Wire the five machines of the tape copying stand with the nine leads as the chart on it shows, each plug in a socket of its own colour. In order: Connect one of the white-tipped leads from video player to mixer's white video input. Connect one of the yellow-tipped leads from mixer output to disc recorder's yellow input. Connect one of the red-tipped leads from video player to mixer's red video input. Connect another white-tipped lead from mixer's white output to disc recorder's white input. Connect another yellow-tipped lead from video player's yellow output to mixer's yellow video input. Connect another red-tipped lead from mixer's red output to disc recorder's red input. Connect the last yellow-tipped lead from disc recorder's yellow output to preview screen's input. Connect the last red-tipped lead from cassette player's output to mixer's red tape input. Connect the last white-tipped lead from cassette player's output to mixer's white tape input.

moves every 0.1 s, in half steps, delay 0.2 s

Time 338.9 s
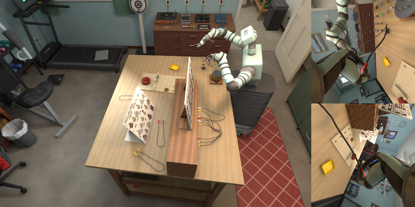C549 R600773681435565540446499416002t515528590i517548592m505538552e688769733 L606768611426562525468500405003t515472591i515452592m506462553e645760508

R596488518500480500500
R588488515501482501500
R569490511500486500500
R547494508497490500500
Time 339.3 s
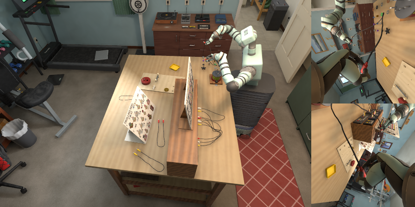C549 R621770685428563531460500408002t515528590i515548591m505538552e708767744 L606768611426562525468500405003t515472591i515452592m506462553e645760508

R525496506
R511498503500498500500t501508497i502492496
Rt500505498i501495497
Rt500504499i500496498
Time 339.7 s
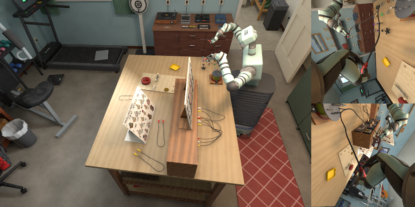C549 R632768686426562525468499405002t515528590i515548591m505538552e721766746 L606768611426562525468500405003t515472591i515452592m506462553e645760508

hold
hold
Rt500504498
L504498496
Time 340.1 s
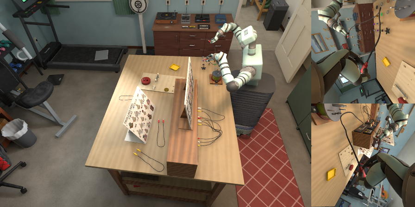C549 R632768686426562525468500405002t515528591i515548592m505538552e721766746 L606768611426562525468500405003t515472591i515452592m506462553e644760508

R504498501
hold
hold
hold
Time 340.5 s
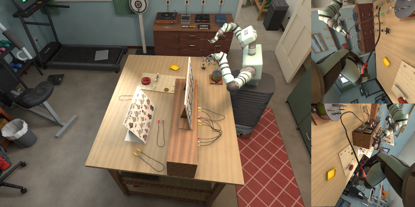C549 R632768687426562525468500405002t515528591i515548592m505538552e721766746 L606768611426562525468500405003t515472591i515452592m506462553e645760508

hold
hold
B500502501
B499507501
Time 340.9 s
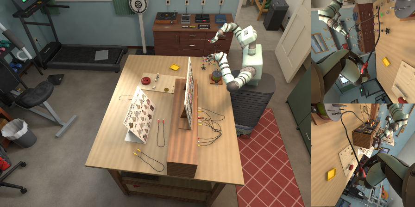C549 R632768687426562525468500405002t515528591i515548592m505538552e721766746 L606768611426562525468500405003t515472591i515452592m506462553e645760508

B497514502
B496522504
B495530506
B494537507
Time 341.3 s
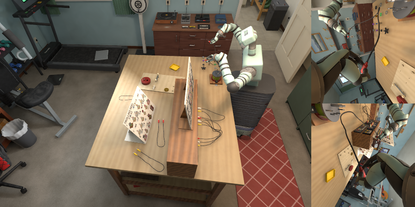C549 R631769683425562524469499405002t515528591i515548592m505538552e720766743 L606768607426562524468499405003t515472591i515452592m506462553e645760504

B492543508
B491548509
R506498497 B491554510
B490559511
